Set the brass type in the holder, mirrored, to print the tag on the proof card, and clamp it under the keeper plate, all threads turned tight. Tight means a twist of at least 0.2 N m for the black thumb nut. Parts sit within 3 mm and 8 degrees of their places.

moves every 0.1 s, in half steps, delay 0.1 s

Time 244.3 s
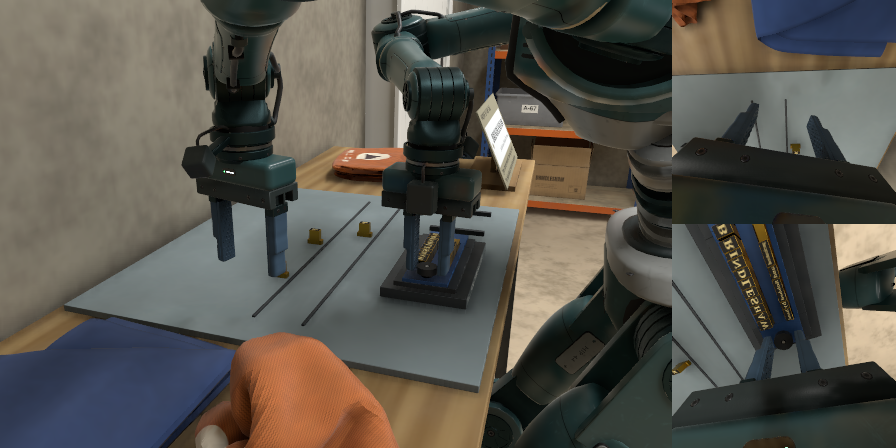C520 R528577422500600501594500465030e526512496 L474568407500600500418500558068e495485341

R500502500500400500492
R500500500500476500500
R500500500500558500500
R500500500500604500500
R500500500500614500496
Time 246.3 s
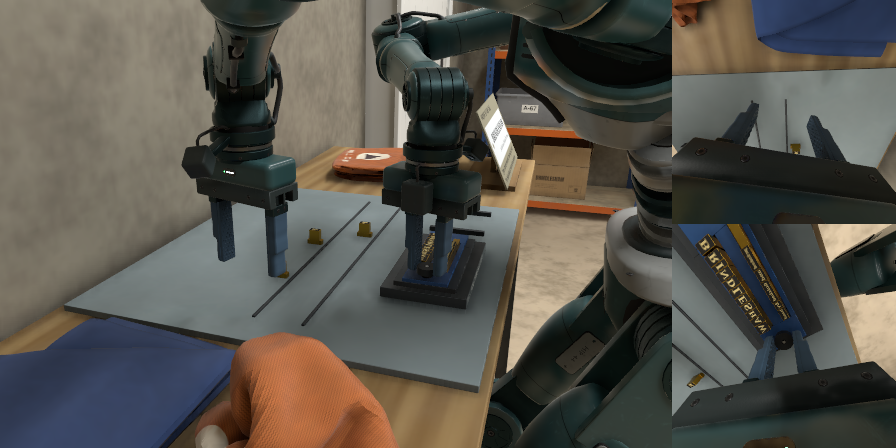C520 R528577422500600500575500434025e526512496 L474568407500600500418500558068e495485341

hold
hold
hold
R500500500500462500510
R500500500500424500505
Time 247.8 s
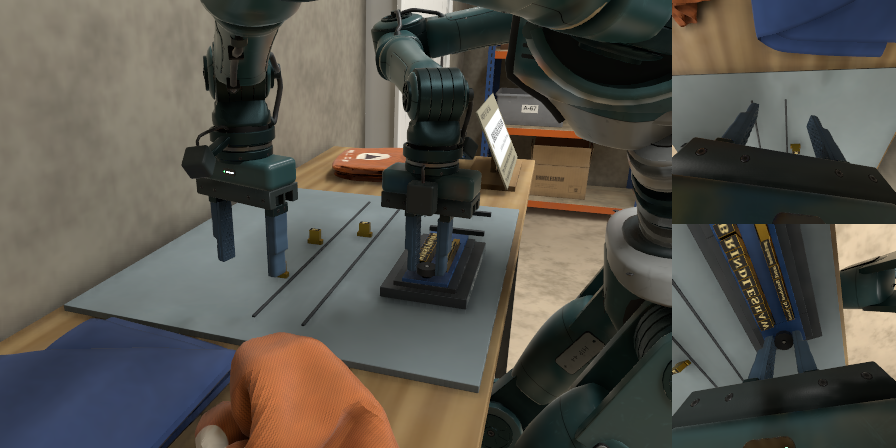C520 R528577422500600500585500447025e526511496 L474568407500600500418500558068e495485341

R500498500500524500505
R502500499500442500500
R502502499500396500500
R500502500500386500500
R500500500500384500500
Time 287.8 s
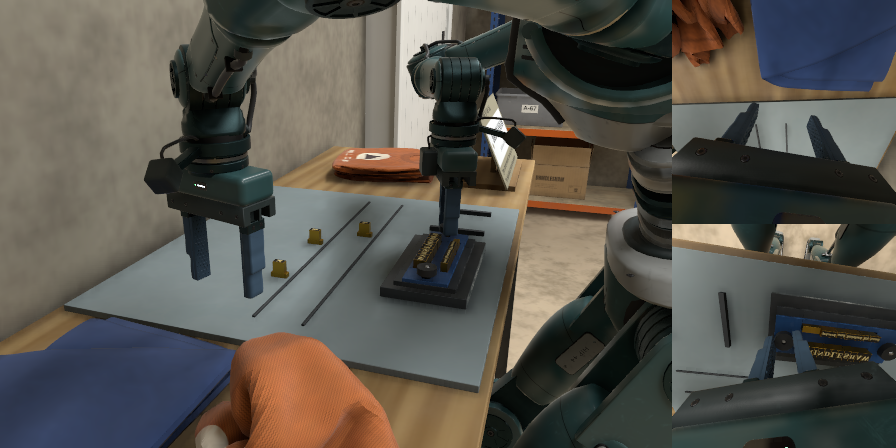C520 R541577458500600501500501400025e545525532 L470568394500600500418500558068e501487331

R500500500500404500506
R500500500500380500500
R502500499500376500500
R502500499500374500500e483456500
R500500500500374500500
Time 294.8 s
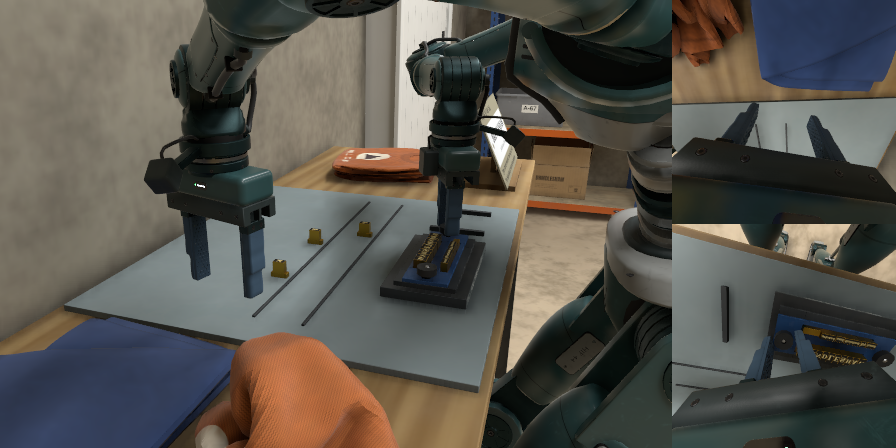C520 R541576458500600501514501401030e545524532 L470568394500600500418500558068e501487331

R500500500500376500500
R500500500500374500500e484456502
R500500500500374500500
R500500500500374500500
R500500500500392500492
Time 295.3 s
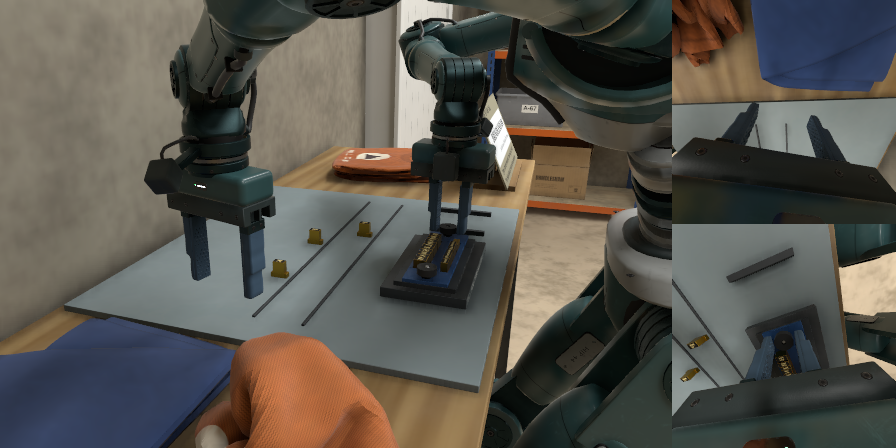C520 R541577458499600500594501465030e541514532 L470568394500600500418500558068e501487331

R500500500499474498500
R500500500499564498500
R500500500500614500500
R500500500500624500496
R500500500500626500500e512532504
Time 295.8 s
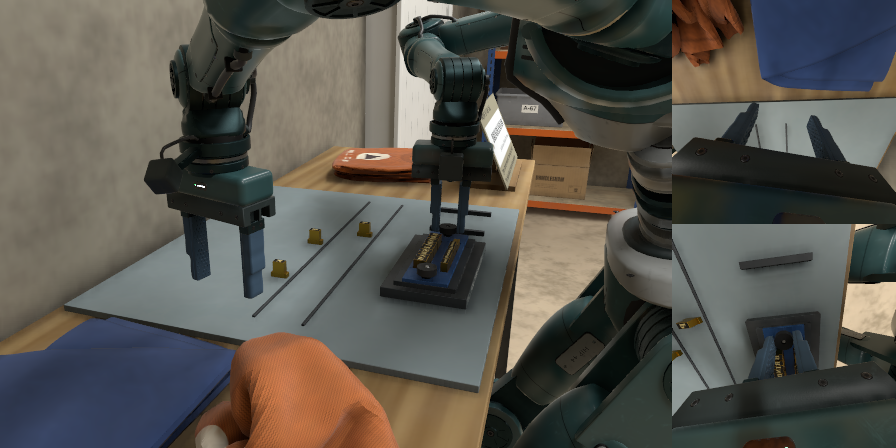C520 R541577458499600500594501466025e541515532 L470568394500600500418500558068e501487331

R500500500500626500500
R500500500500626500500
R500498500500608500510
R500498500500526500505
R500500500500436500500
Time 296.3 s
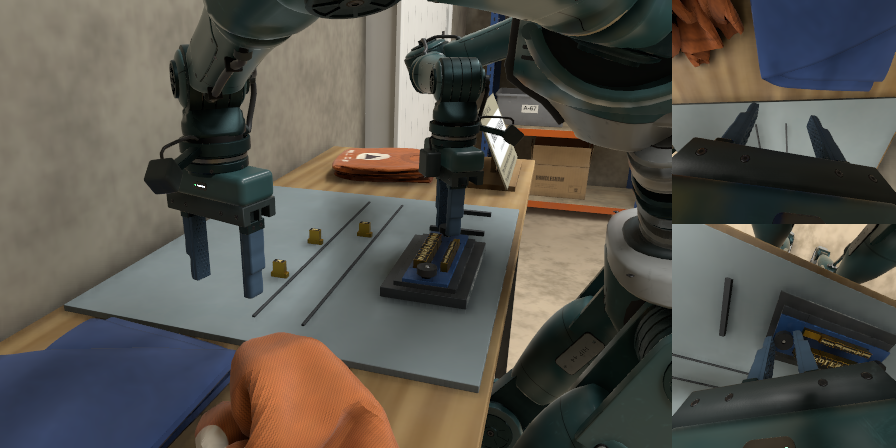C520 R541577458500600501514501401031e544524532 L470568394500600500418500558068e501487331

R502502499500386500500
R500500500500374500500
R500500500500374500500e483454500
R500500500500374500500
R500500500500376500500
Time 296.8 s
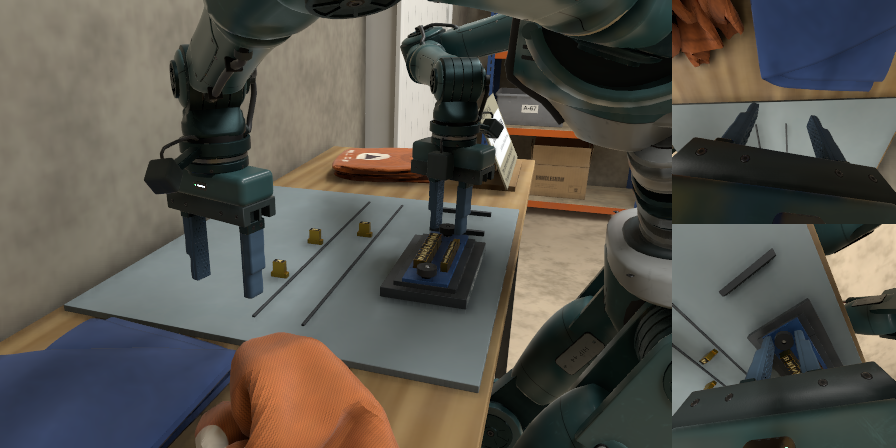C520 R541577458499600500584501445030e541516532 L470568394500600500418500558068e501487331

R500500500500392500492
R500500500500474500500
R500500500500564500500
R500500500500614500500
R500500500500624500500
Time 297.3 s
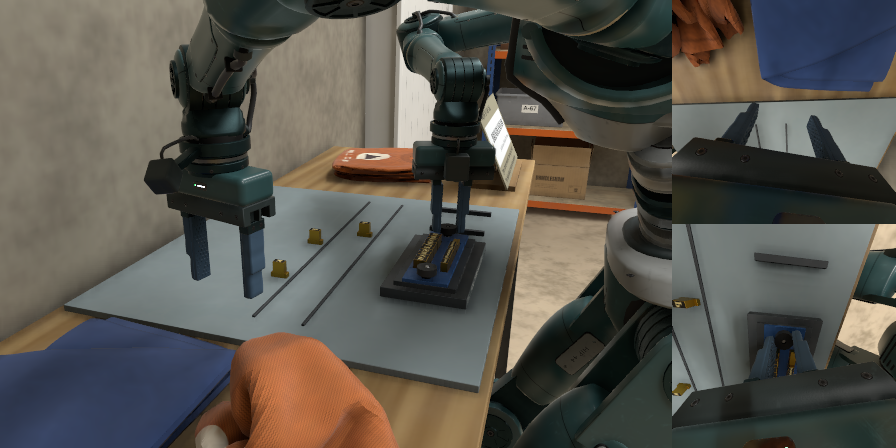C520 R541577458499600500599501487024e540512532 L470568394500600500418500558068e501487331

R500500500500626500500
R500500500500626500500e514534503
R500500500500624500500
R502498499500614500500
R502498499498572501500
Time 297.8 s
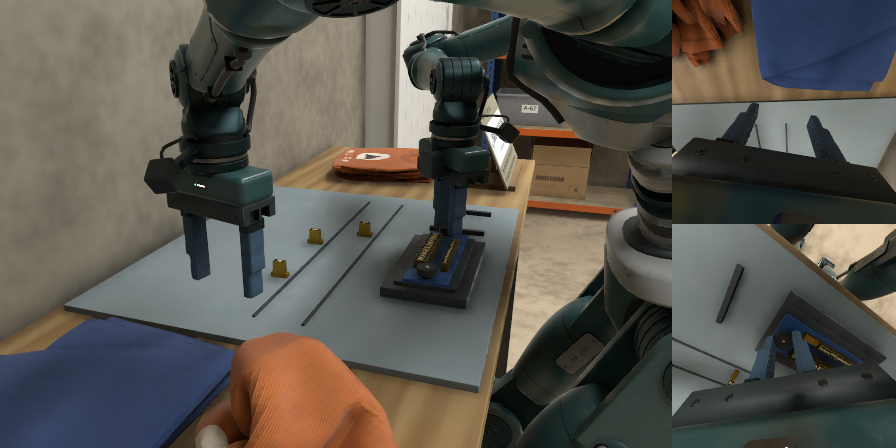C520 R541577458500600501533501405024e544522532 L470568394500600500418500558068e501487331

R502498499498528501500
hold
hold
R502500499499452498507
R502500499500404500500
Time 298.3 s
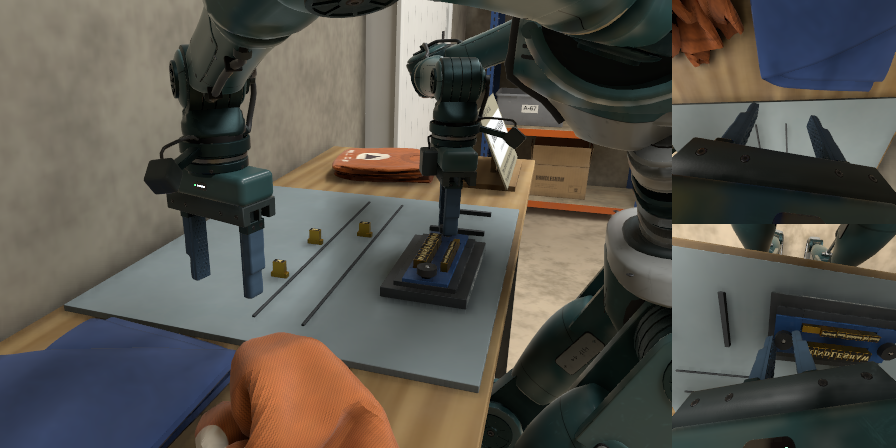C520 R541577458499600501501501400024e545525532 L470568394500600500418500558068e501487331

R502500499500380500500
R500498500500376500500
R498500501500376500500e482454498
R500500500500374500500
R500500500500374500500
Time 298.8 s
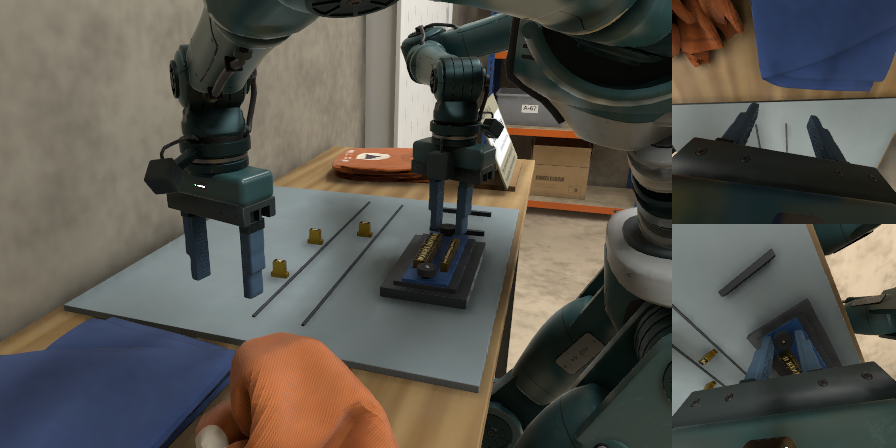C520 R541577458499600500584501445031e542516532 L470568394500600500418500558068e501487331

R500500500500392500491
R500500500500474500500
R500500500500564500500
R500500500500614500500
R500500500500626500500
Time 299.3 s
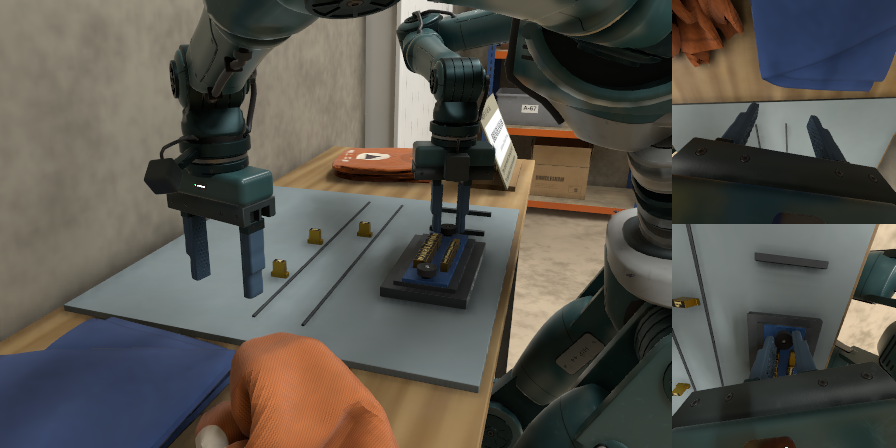C520 R541577458499600500599501488024e540512532 L470568394500600500418500558068e501487331

R500500500500626500500
R500498500500626500500e513534501
R500498500500626500500
R500498500500608500507
R502498499500526500500
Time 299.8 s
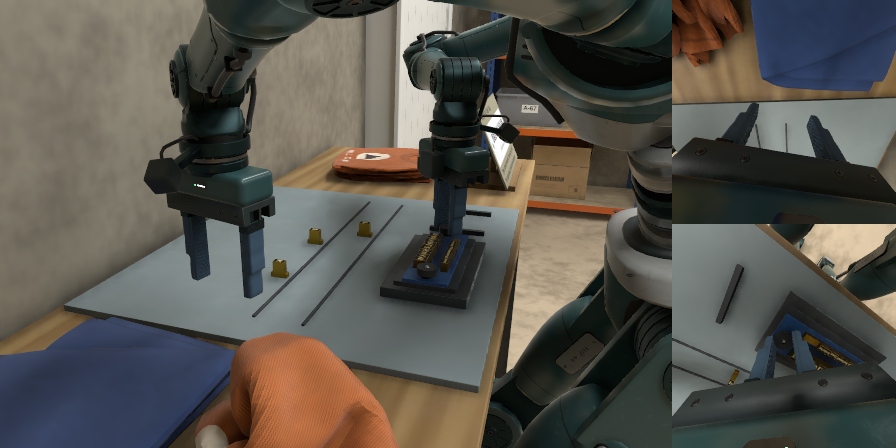C520 R541577458500600501532501405024e544522532 L470568394500600500418500558068e501487331

R502500499500436500500
R500502500500386500500
R500500500500376500500e484458502
R500500500500374500500
R500500500500374500500
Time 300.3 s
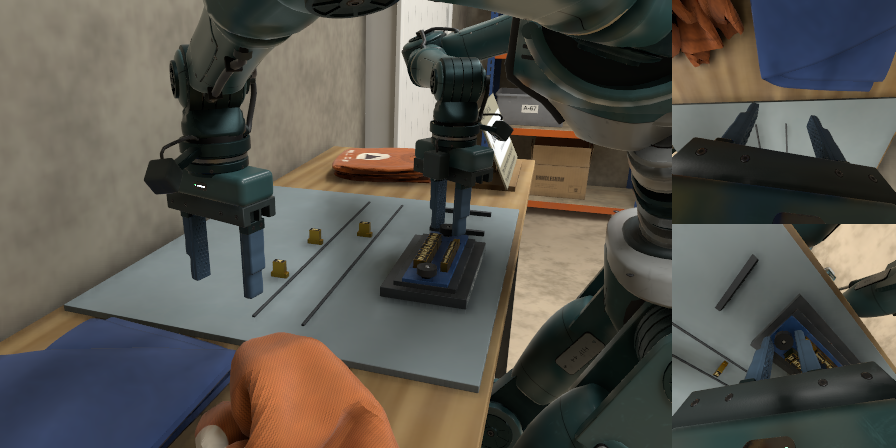C520 R541577458499600501569501428031e542518532 L470568394500600500418500558068e501487331

R500500500500374500500
R500500500500392500491
R500500500500474500500
R500500500499566498500e505514502
R500500500499614498500
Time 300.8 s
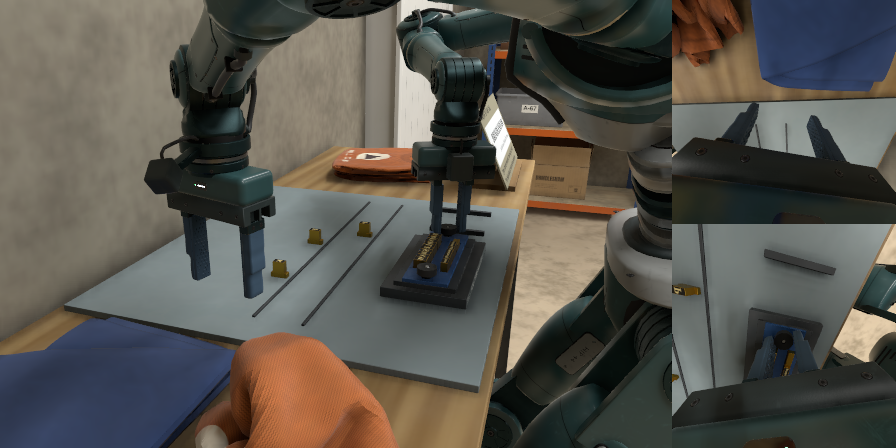C520 R541577458499600500600501505024e540511532 L470568394500600500418500558068e501487331

R500498500500624500500
R500498500500626500500
R500498500500626500500
R500500500500626500500
R500500500500610500506
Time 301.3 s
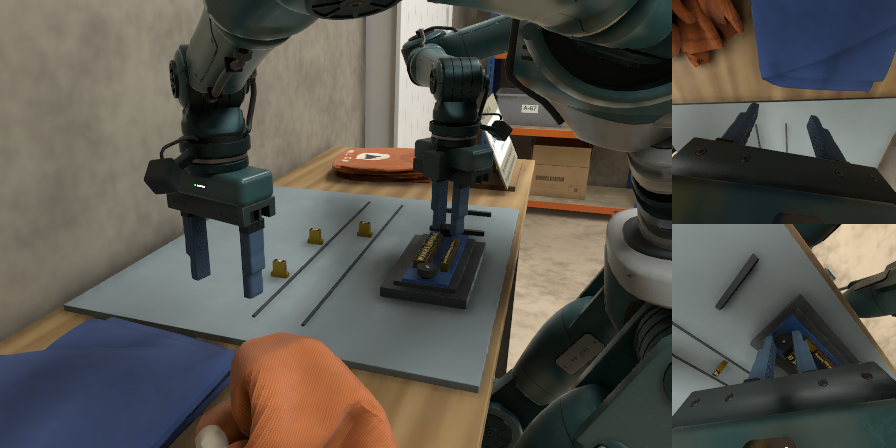C520 R541577458500600500553501415024e543520532 L470568394500600500418500558068e501487331

R502500499500526500500
R502500499500436500500
R500500500500384500500e484458502
R500500500500374500500
R500500500500376500500
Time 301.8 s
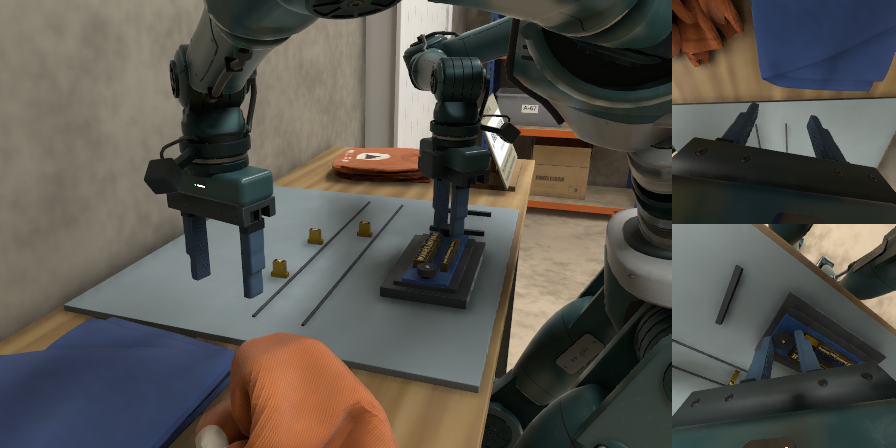C520 R541577458500600501552501415030e543520532 L470568394500600500418500558068e501487331

R500500500500376500500
R500500500500376500500
R500500500500390500492
R500498500500474500500
R500500500500564500500e503510503
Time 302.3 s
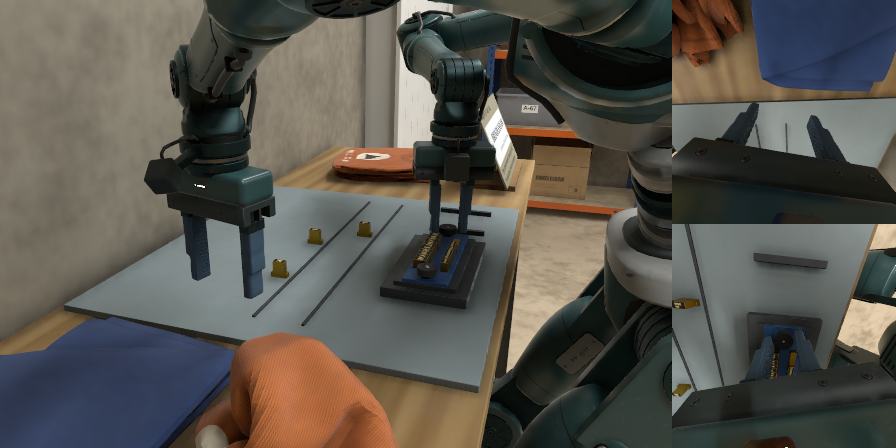C520 R541577458499600500600501505030e540511532 L470568394500600500418500558068e501487331

R500500500499614498500
R500500500499626498500
R500498500500626500497
R500498500500624500500
R500498500500622500500
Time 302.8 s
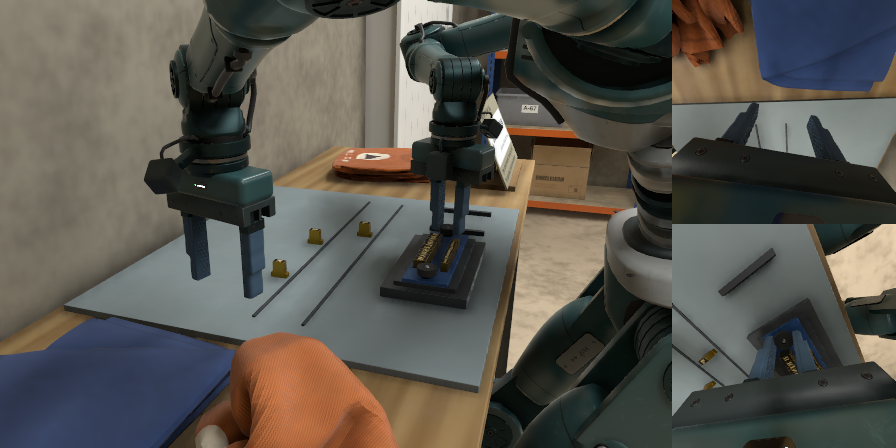C520 R541577458500600500570500428024e542517532 L470568394500600500418500558068e501487331

R500498500500614500500
R500498500500574500500
hold
hold
hold
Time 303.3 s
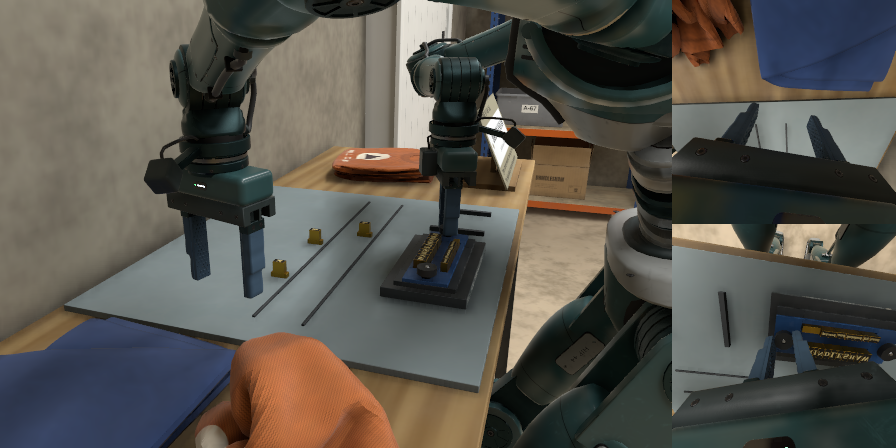C520 R541577458500600500501500400024e545525532 L470568394500600500418500558068e501487331

hold
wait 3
R502498499500454500506
R502498499500406500500
R500498500500380500500
R500500500500376500500e483458500
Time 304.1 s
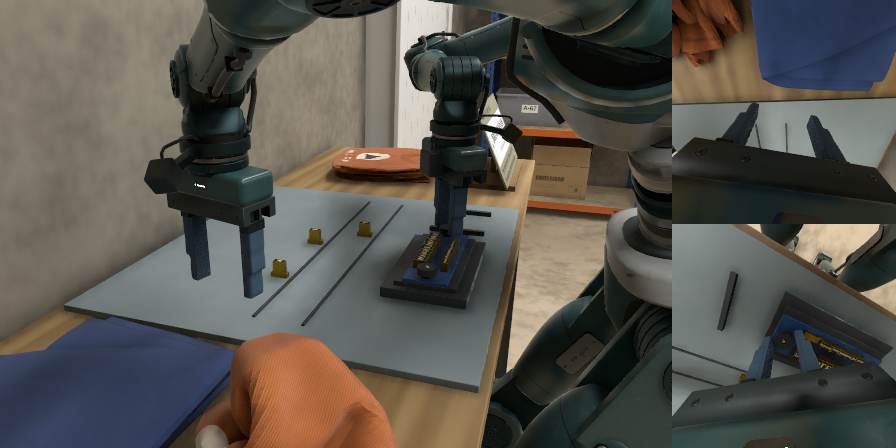C520 R541576458500600500542500409030e544522532 L470568394500600500418500558068e501487331

R500500500500374500500
R500500500500374500500
R500500500500376500500
R500500500500392500492
R500500500500474500500
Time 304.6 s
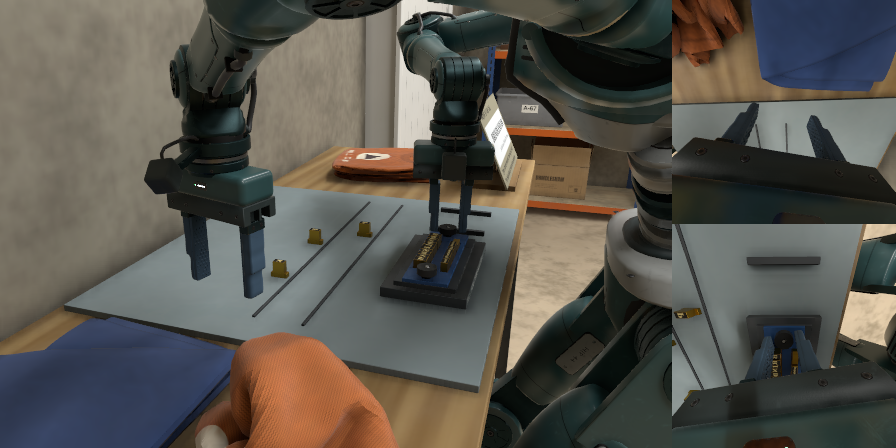C520 R541576458499600500600501497030e540512532 L470568394500600500418500558068e501487331

R500500500500564500500e505514502
R500500500500616500500
R500500500500626500500
R500500500500626500500
R500500500500620500500
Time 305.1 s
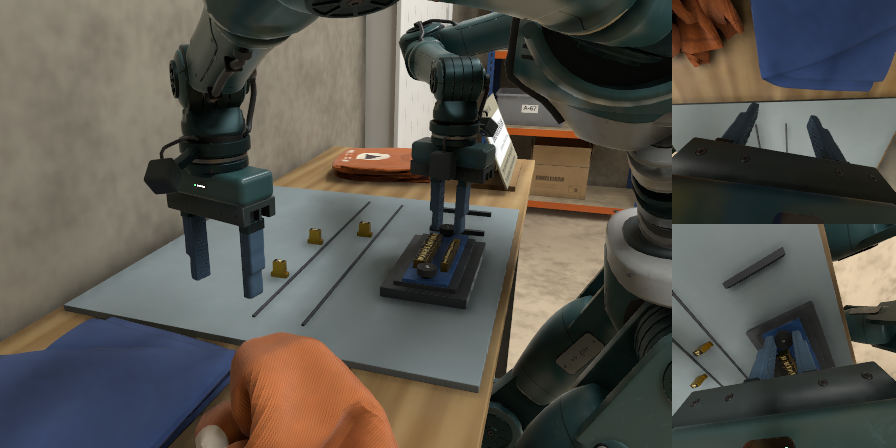C520 R541576458500600501577501437024e541516532 L470568394500600500418500558068e501487331

R500500500500592500500
R502500499500562500500
R502500499500544500500
R502500499498540501500
R502500499498540501500e504506499
